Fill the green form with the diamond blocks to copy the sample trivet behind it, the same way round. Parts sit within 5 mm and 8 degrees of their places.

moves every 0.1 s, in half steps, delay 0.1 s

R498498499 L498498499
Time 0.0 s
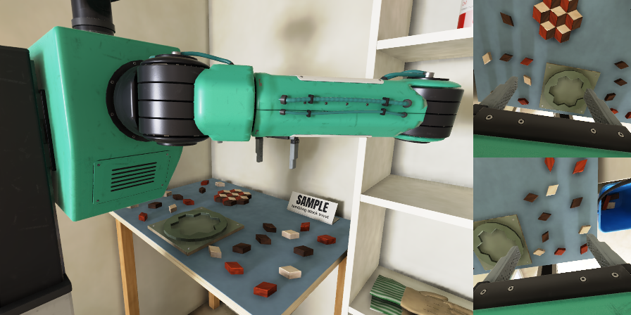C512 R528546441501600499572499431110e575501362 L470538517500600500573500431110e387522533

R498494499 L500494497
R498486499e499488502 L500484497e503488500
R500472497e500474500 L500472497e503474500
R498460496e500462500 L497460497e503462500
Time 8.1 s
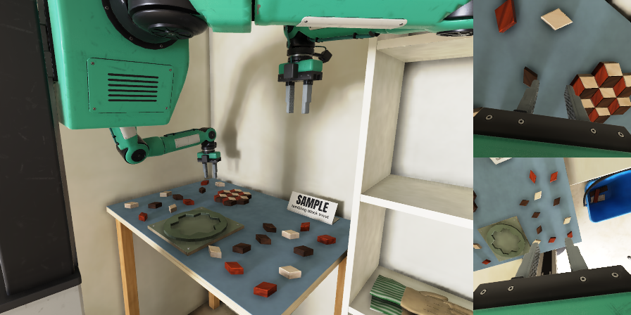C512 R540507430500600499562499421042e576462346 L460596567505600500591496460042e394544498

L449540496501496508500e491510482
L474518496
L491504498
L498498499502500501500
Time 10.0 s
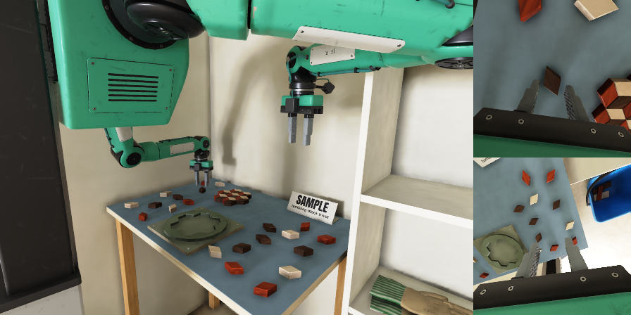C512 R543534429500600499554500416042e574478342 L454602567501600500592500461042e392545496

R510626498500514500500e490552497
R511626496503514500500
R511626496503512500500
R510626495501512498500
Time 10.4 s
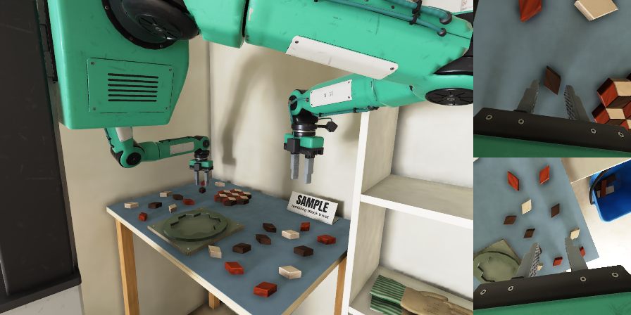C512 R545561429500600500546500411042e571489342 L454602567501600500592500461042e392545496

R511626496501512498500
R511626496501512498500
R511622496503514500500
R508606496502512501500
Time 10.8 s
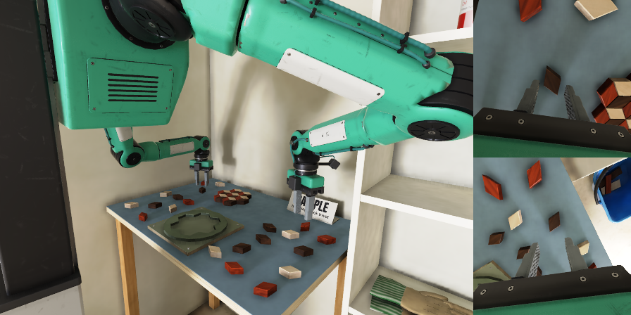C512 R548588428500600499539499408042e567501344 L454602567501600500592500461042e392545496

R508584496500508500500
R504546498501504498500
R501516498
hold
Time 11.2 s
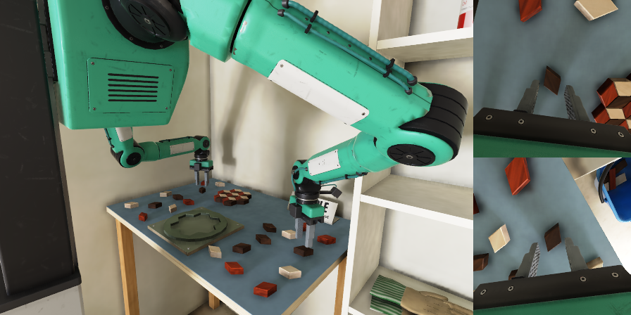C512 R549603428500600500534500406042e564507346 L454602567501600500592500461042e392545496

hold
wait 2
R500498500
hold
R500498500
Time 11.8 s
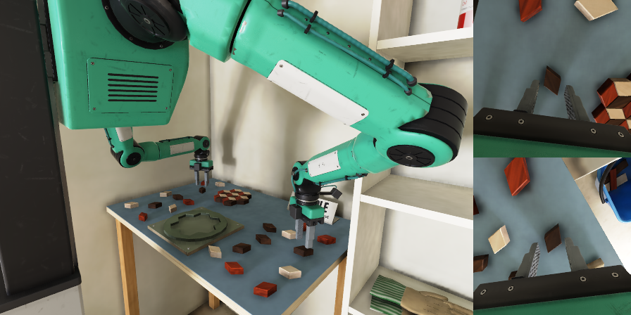C512 R549603428500600500534500406042e564507346 L454602567501600500592500461042e392545496

hold
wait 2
R500504494 L500504497
R498510493 L500510500
R498522493 L500520500
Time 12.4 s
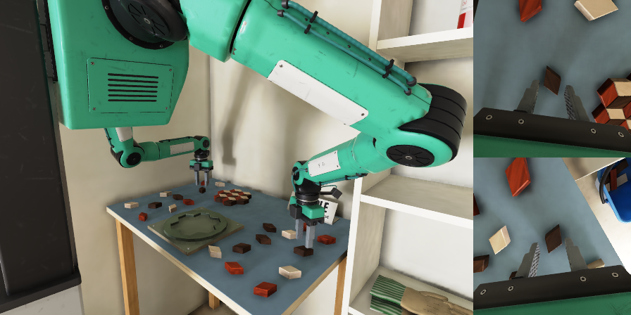C512 R549604427500600500534500406042e564507346 L454603567501600500592500461042e392545496

R500526497 L500524497
R498518499 L500518497
hold
hold
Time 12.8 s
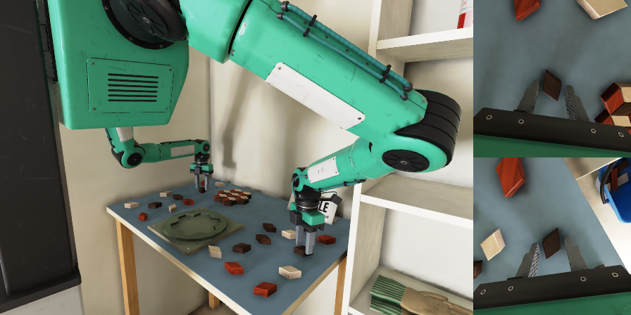C512 R549608427500600500534500406042e563509346 L454607567500600500592500461042e393546496

hold
hold
R500500497500500500460
R500500497500500500460
R498498499500500500464
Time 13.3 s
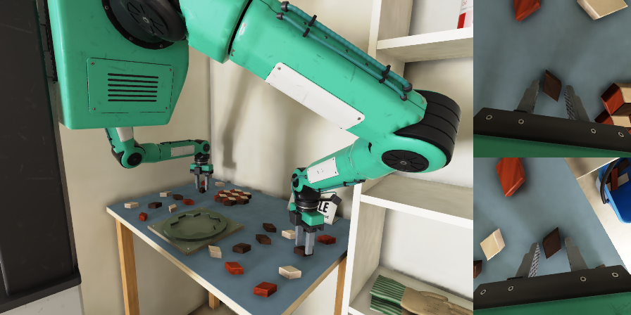C512 R549608427500600500534500406028e563509346 L454607567501600500592500461042e393546495

R498498499
R498494499
R497476497
R489454501500498500500
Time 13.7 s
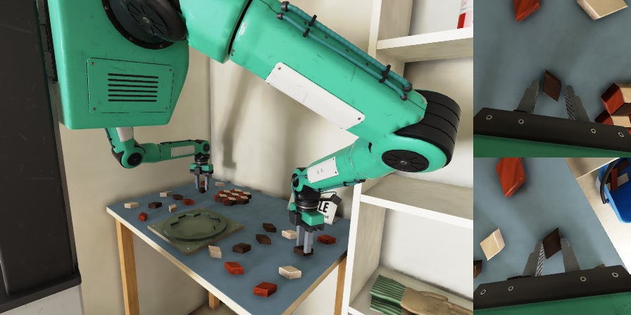C512 R549606427500600500534500406028e563508346 L454607567501600500592500461042e393546495

R460448513500492500500
R428452523500488500500
R400466531500484500500
R389476534500482500500
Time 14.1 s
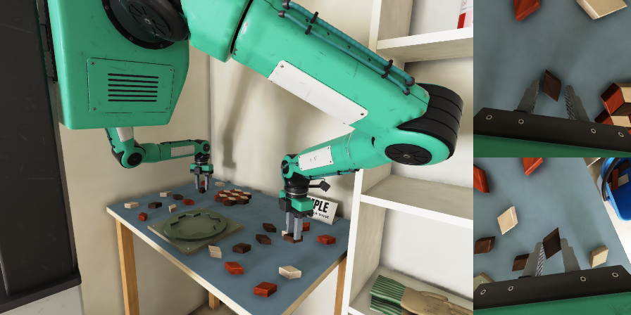C512 R536597432500600500541500409028e564507350 L454607567501600500592500461042e393546495

R385488536500480500500
R385496536500480500500
R386500535500480500500
R386498535500480500500
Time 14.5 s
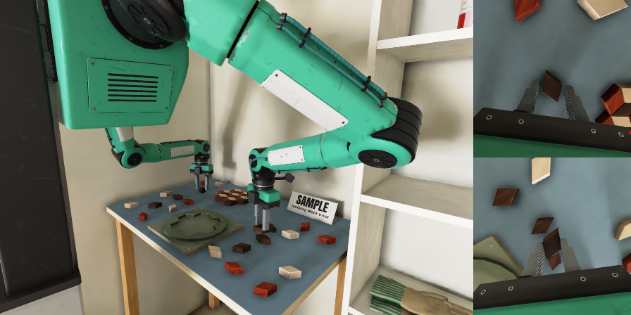C512 R513596440500600500554500416028e559513365 L454607567501600500592500461042e393546495

R386498535500480500500
R386498535500482500500
R386498535500482500500
R391500533502482501500
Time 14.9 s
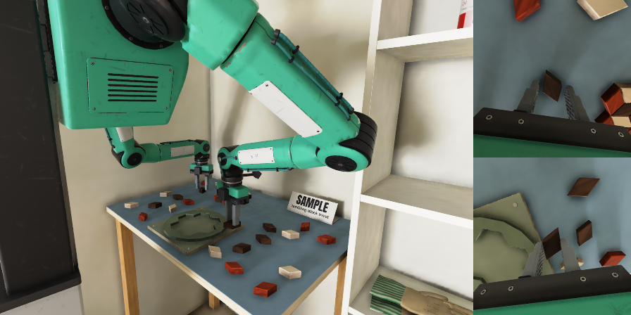C512 R489596448501600500565500424028e549518381 L454607567501600500592500461042e393546495

R402508529502482501500
R422514523500486500500
R456510512500492500500
hold
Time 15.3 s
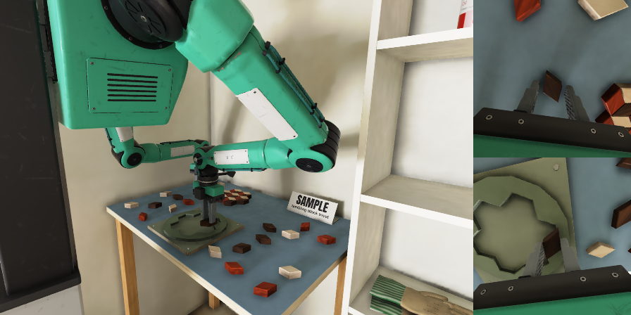C512 R473598454501600500572499431028e539522393 L454607567501600500592500461042e393546495

hold
hold
hold
hold
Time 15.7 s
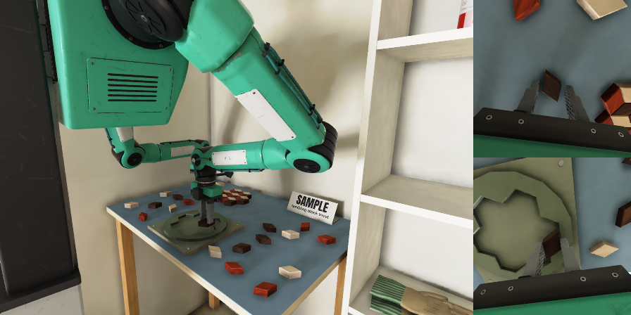C512 R473598454500600500572500431028e539522392 L454607567501600500592500461042e393546495

R498506499
R498514499
R498528499
R501536498
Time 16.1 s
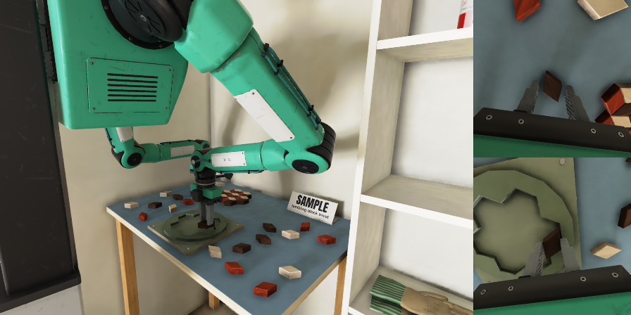C512 R473601454500600500572500431028e538523392 L454607567501600500592500461042e393546495

R501528496
R502512494
R502502494
hold
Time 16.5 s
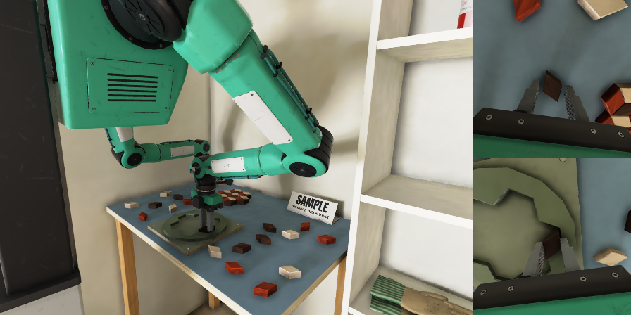C512 R473605454500600500572500431028e537524392 L454607567501600500592500461042e393546495

hold
hold
R500500497501500498514 L500498497500500500460
L500496497500500500460
L500496497500500500468
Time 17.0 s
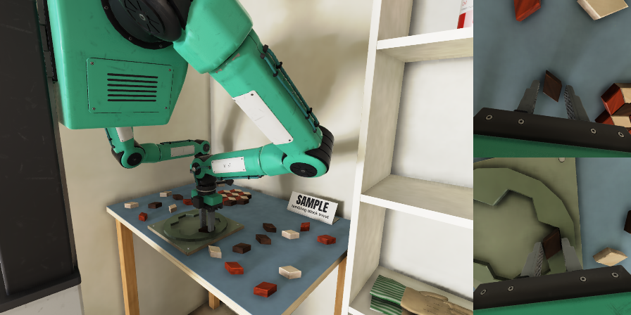C512 R473605453501600501572500431042e537524392 L454607567501600500592500461028e393546495

hold
R500486497500502500500 L498486496500504500500
R501464498500504500500 L501462493500510500500
R517452499500508500500 L502448470500520500500
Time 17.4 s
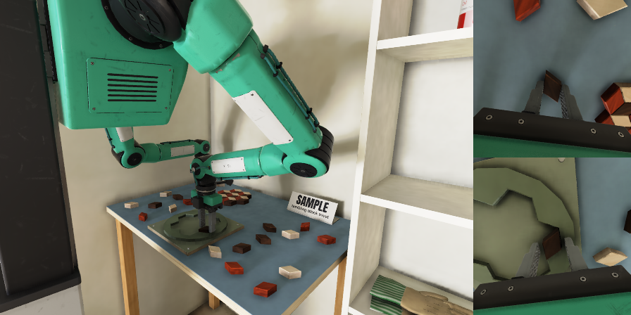C512 R473604453501600501571500430042e538523392 L454605567501600500591500459028e392545496

R542456497500512500500 L503448432500532500500
R562470495500516500500e537484469 L504458396500540500500
R573486494500516500500 L506470376500544500500
R579496496500516500500 L508482367500544500500
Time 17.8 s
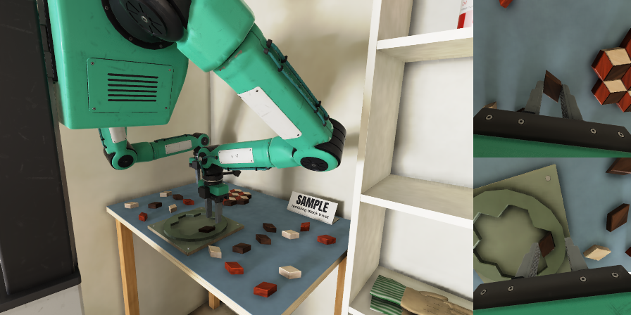C512 R483596453501600501565500424042e545520386 L455596552501600501579500439028e382548489

R579498499500516500500 L506492366499544502500
R578498501500516500500 L506498366497542500500
R579498499500516500500 L506500366497542500500
R579498496500516500500 L508500365498544499500
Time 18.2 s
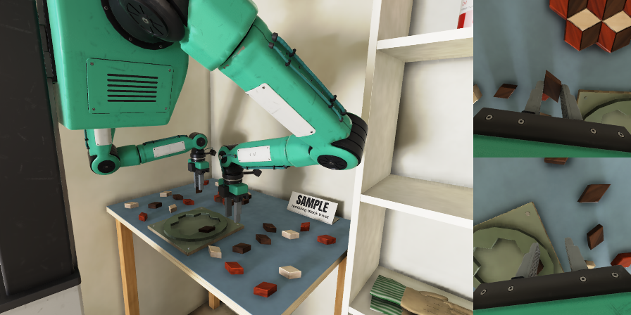C512 R499596453501600500556500417042e552516379 L456594525500600500557500418028e372549480

R579498496500516500500 L508500365500544500500
R579504496500516500500 L508500365500542500500
R581510498500516500500 L506498366500542500500
R581516498500516500500 L508498367497542500500
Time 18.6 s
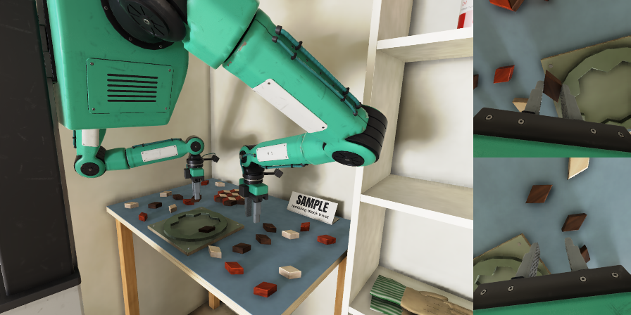C512 R516596453500600500545500411042e556513373 L457594497501600501529501404028e366550474

R581520498500516500500 L506498366497544500500
R578522498501514498500 L506498369500542500500
R578522498501516498500 L505498368500542500500e509510468
R572520498500514500500 L506502379500540500500
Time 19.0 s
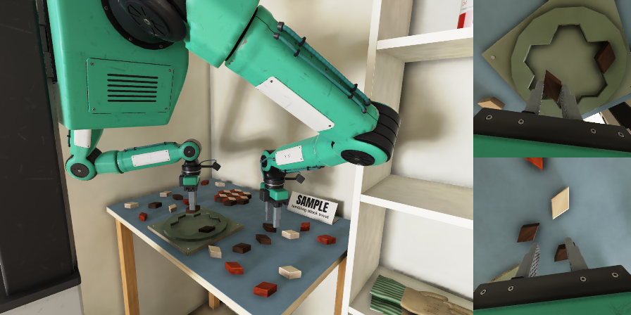C512 R533601452501600500535500406042e558512370 L458594470500600501498501400028e366551468

R562516498500512500500 L504512396498536499500
R541510498500510500500 L503514429498524499500
R518504500 L500508466499512502500
R503500500 L499500492
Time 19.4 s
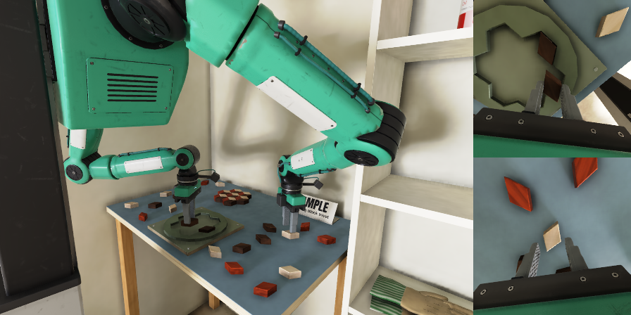C512 R544604452500600500527500404042e558512369 L459597451501600500476501403028e367553465

hold
hold
hold
hold
L497500500
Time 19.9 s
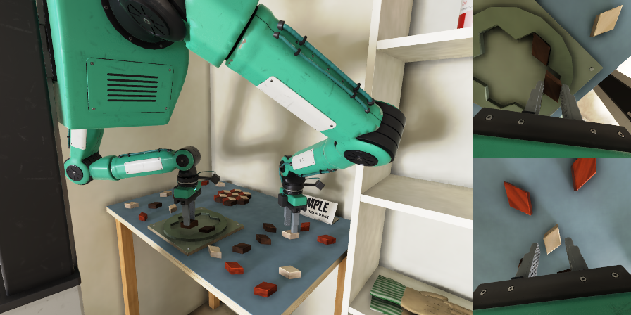C512 R544604452500600500527499404042e558512369 L459596451500600500476500403028e368553465

R497498497
hold
hold
hold
R500504500501498498500 L500508500501500498500
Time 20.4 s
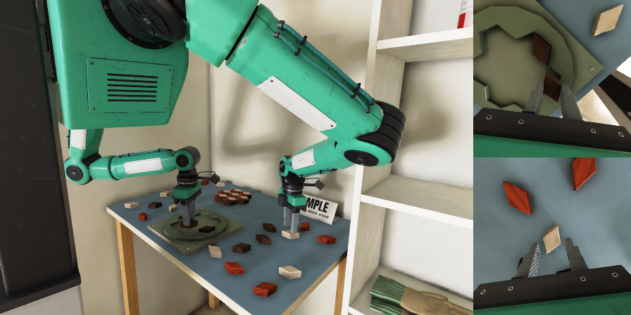C512 R544604452500600500527499404042e558512368 L459597451500600500476500403028e367553465

R500510500 L500520500
R498512499500498500500 L498534499
R498512499 L498538499
R498510499 L498528496
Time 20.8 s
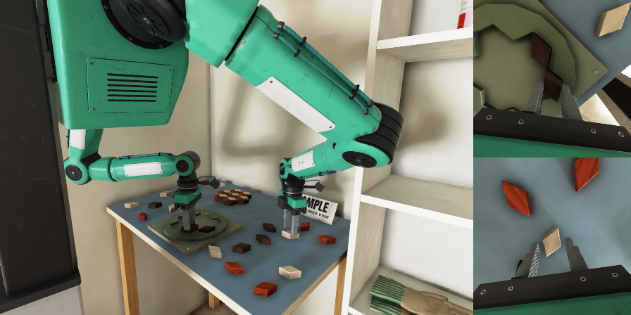C512 R544607452500600500528500404042e557513369 L459603452500600501476501403028e367552465

R498506499 L500512494
R500502500
L498500496
hold
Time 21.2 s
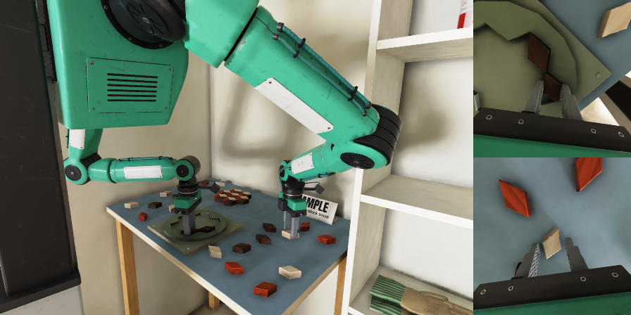C512 R545608452501600500528500404042e557514369 L459604451500600501476501403028e367553464

hold
R498498499500500500460 L498500499500500500514
R498498499500500500460
R498498499500500500464
hold
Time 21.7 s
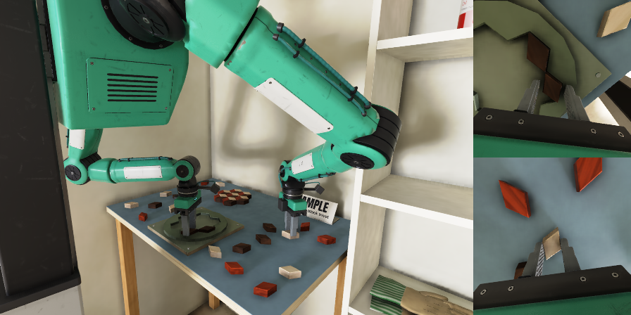C512 R544608452500600500528500404028e557514369 L459605451500600501476501403042e367553464

R498494499 L498494499500498500500
R496474499500502500500 L497474500500488500500
R489454501500508500500 L492456504500474500500
R465446510500514500500 L470452517498454499500
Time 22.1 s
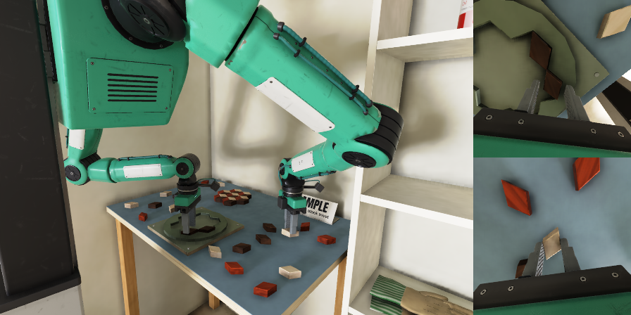C512 R544603453500600500526500403028e558512369 L459600451500600500485500401042e366553462

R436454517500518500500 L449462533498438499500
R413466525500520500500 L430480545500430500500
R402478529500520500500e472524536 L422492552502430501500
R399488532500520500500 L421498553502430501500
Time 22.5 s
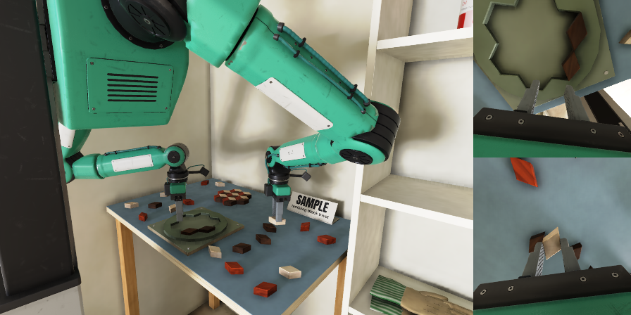C512 R528596458501600500513500401028e556514374 L446595460501600500532500405042e353548454

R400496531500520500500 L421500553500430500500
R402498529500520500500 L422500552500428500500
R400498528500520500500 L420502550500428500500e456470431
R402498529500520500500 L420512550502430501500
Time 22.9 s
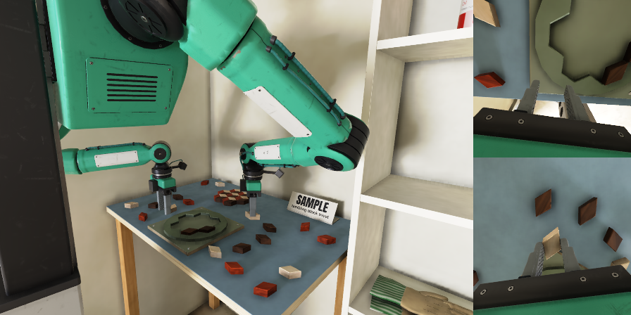C512 R507596465501600500498500400028e547519384 L430595472501600499574499433042e341541442

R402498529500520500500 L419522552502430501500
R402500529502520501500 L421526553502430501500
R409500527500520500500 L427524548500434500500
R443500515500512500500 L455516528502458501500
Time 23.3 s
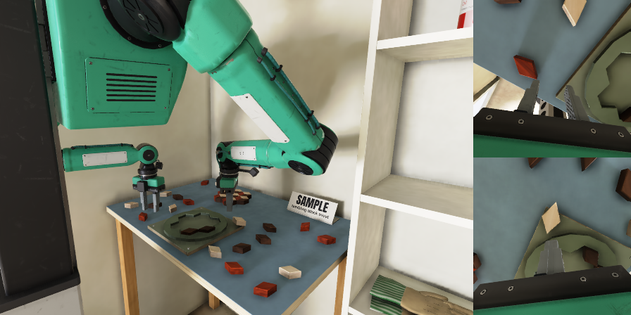C512 R487596471501600500483500401000e535524394 L413600483501600499597499477042e337537429

hold
hold
R525498489500498500540 L501498496500500500500
R544498485500498500540
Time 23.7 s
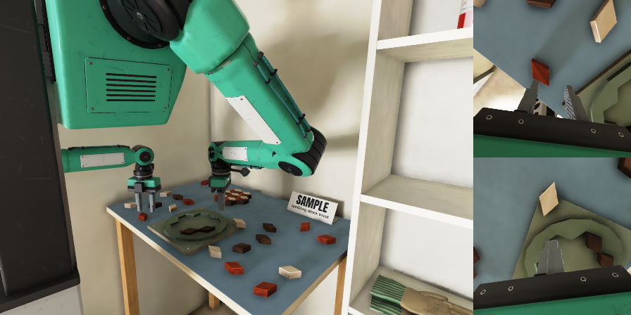C512 R486596472501600500482500402000e535525395 L412601484501600500599499484042e338537427

R555498484502496501540
R555502484502496501521
R555518484500496500500
R547534485500496500500 L501498498
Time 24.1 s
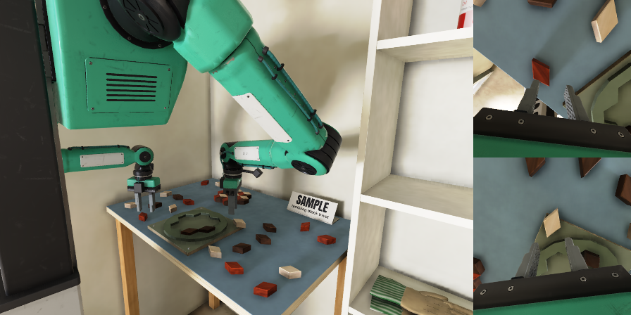C512 R498597469500600500485500401042e541523389 L411601484501600500599499484042e337537427

R530528489
hold
hold
hold
